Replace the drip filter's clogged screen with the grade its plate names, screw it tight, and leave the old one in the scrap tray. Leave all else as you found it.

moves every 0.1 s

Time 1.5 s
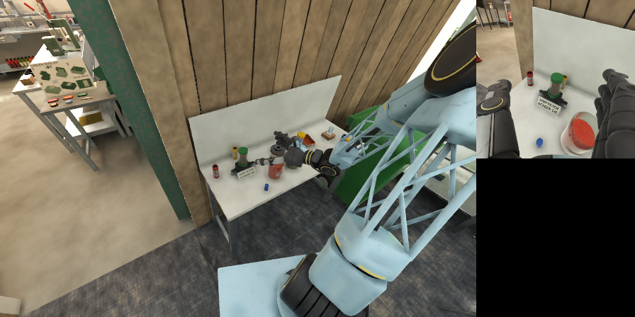C546 R536648407425530559559490580152t500408676i530590678m500590678r470590678e590524315

hold
R499499500498501501500t500503500i500497500m500497500r500497500
R498499501495502501500t500507500i500493500m500493500r500493500
R496497503489505502500t500510500i500490500m500490500r500490500
R494495505483508504500t500510499i500490499m500490499r500490499
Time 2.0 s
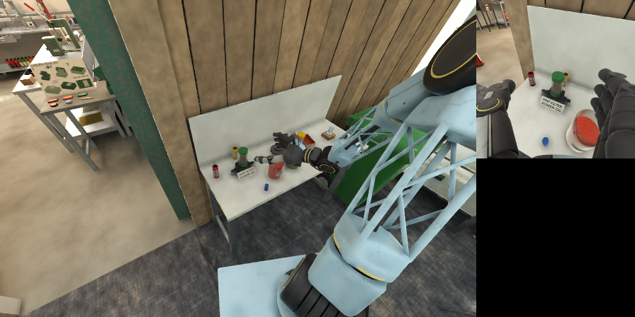C546 R535648408427535559563501577141t500416677i530581679m500581679r470581679e587522314

R492493506478510506500t500509499i500490499m500490499r500490499
R491493507476512506500t500507500i500490500m500490500r500490500
R491494508476513505500t500507500i500490500m500490500r500490500
R490494508477514504500t500507500i500489500m500489500r500489500
R491494508478514504500t500507500i500489500m500489500r500489500
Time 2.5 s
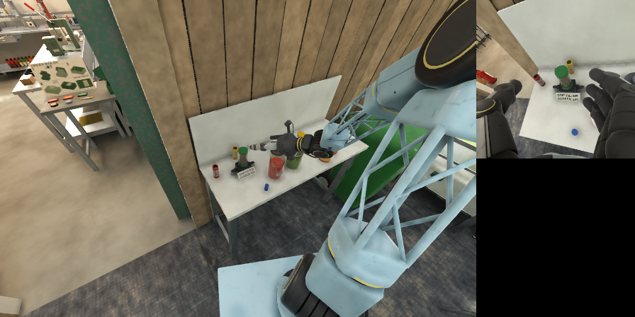C546 R530645412436553556576537553113t500428676i530564678m500564678r470564678e575515307

R491494507480514503500t500508499i500489500m500489500r500489500
R491495507482514503500t500508499i500489500m500489500r500489500
R491495508483514502500t500509499i500489500m500489500r500489500
R491497507484513502500t500509500i500495500m500495500r500495500
R492496507486513502500t500510500i500495500m500495500r500495500
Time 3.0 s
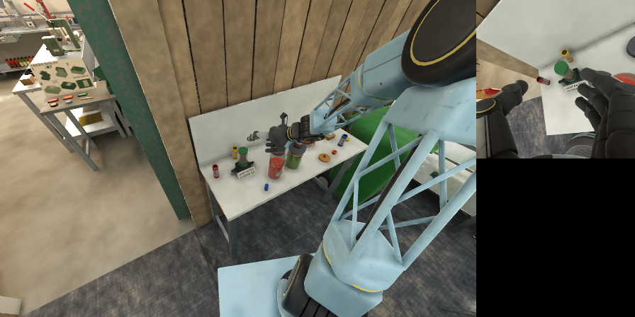C546 R526643416446567551583552519088t500439676i530551678m500551678r470551678e565511303

R492497507486512501500t500511500
R492497507487512500500t500501500i500498500m500498500r500498500
R492497507488512500500t500509500i500494500m500494500r500494500
R492497506488512500500t500502500i500499500m500499500r500499500
R492498507488512500500
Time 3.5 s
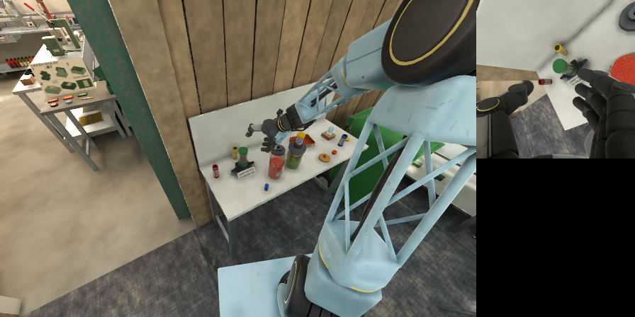C546 R522642419456578544583554488074t500448676i530546678m500546678r470546678e558510303

R492499508489512499500t500502500i500502500m500502500r500502500
R492499508489512499500
R492499508489513499500
R491501509489513498500t500501500
R491503510490514497500
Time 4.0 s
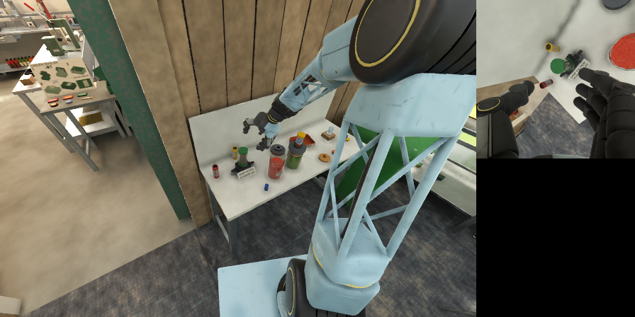C546 R518642423467587536579547459074t500450676i530547678m500547678r470547678e550511307

R491504511490514496500
R491505511490515496500
R491507512490515496500
R491508513490516495500
R491511516489517495500
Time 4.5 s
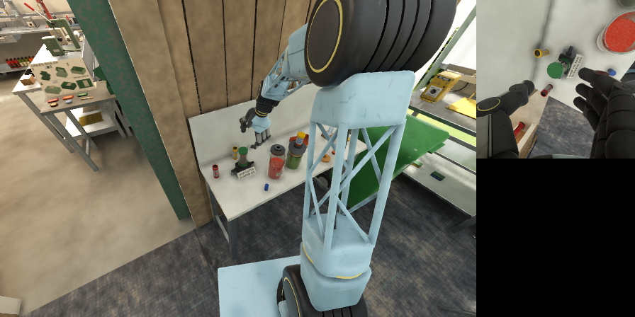C546 R514646430483595526566531432074t500450676i530547678m500547678r470547678e538515315

R489515520486520494500
R488520523485522493500
R488523524485522493500
R491522521487519494500
R495516515490514497500e485526532
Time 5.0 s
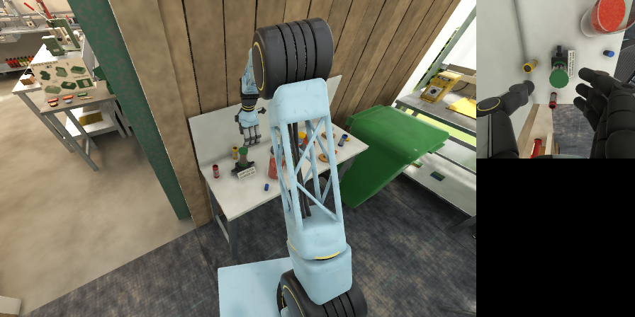C546 R509656440499600504539504408074t500450676i530547678m500547678r470547678e521529336

R496510509494508499500e494516520
R499504504e498507509
R499501501500501500500e499502502
hold
hold
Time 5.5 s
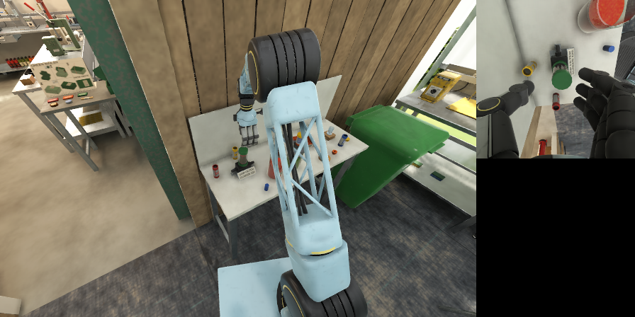C546 R508658442500600500534500406074t500450676i530547678m500547678r470547678e520533341

hold
R498505497500499500500
R496511494t500502500i500498500m500498500r500498500
R493522491500499500500t500503500i500499500m500499500r500499500
R492530489500498500500t500508500i500496500m500496500r500496500e484507503
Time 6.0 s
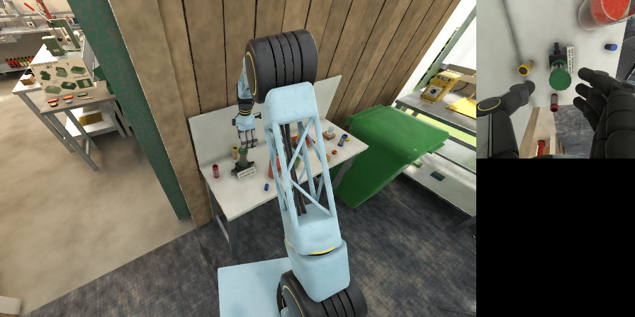C546 R506664439500600500535500406072t500451676i530547678m500547678r470547678e518534342

R494530491t500501500i500499500m500499500r500499500
R497525495
R501519499t500498500
R501514500
R499506500
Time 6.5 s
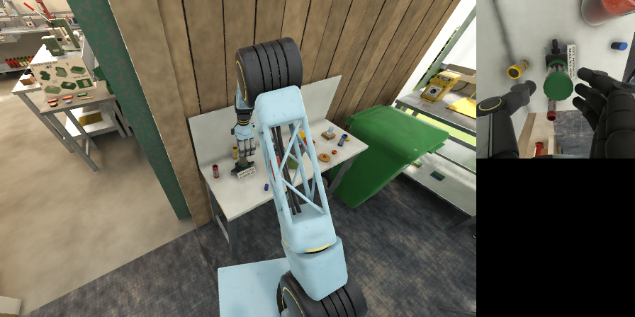C546 R505676437500600500536500407069t500453676i530545678m500545678r470545678e514538344

hold
hold
Rt500503500i500497500m500497500r500497500
Rt500507500i500493500m500493500r500493500
Rt500510500i500490500m500490500r500490500
Rt500512500i500489500m500489500r500489500
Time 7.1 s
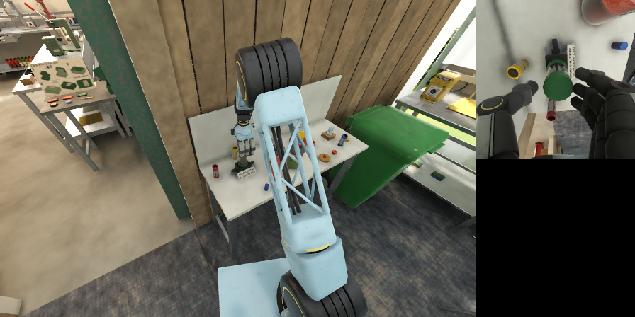C546 R505675437500600500536500407058t500458676i530540678m500540678r470539678e514538345

Rt500512500i500488500m500501500r500488500
Rt500512500i500488500m500501500r500488500
Rt500512500i500488500r500488500
Rt500504498i500500499m500494499r500500499
Rt500513495i500496498m500487498r500498498
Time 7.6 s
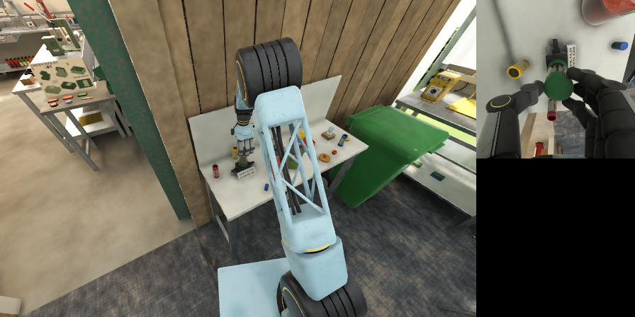C546 R505675438500600500536500407048t500469677i530527679m500540678r470524678e514538345

Rt500523490i500491496m500481496r500494497
Rt500521492m500484497r500493498
Rt500523491i500491497m500482496r500494498
Rt500524491i500490497m500481496
Rt500526490i500487496m500478495r500495498
Rr500496499
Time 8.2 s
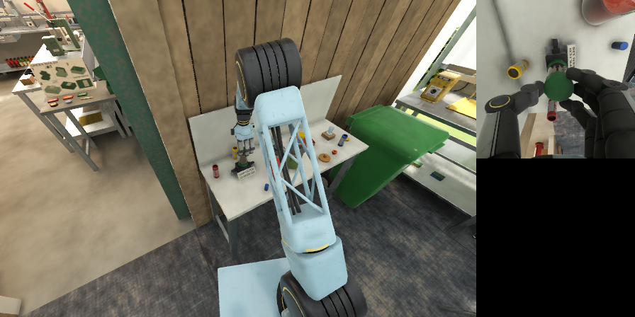C546 R505676437500600500536500407045t500470675i530526677m500539678r470518675e514538345

R500500499500494500500
R500500499500482500500
R499499498500469500500
R499499498501458500500
R499500497500451500500
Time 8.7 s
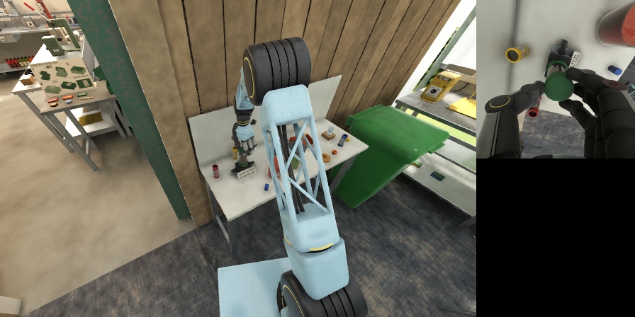C546 R504676437500600500576500435045t500470675i530525677m500539678r470518675e518537345

R500500497500449500500
R500500497500449501500
R501500497500449501500e526498504
R501500498500450500500
R501500498500450500500
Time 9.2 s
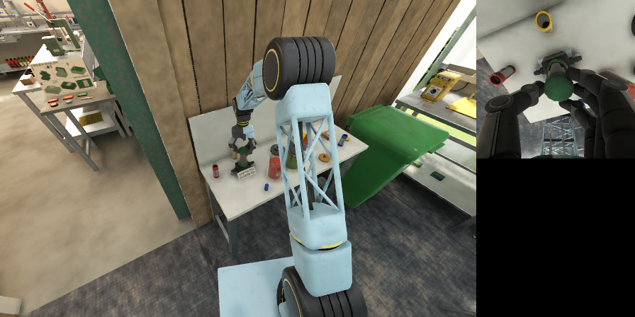C546 R504675436501600500598499522045t500471675i530525677m500539678r470518675e529536347

R501500498500450501500
R502500499499450501500
R502500499499451501500e525502506
R502500499500451500500
R502500500500452501500
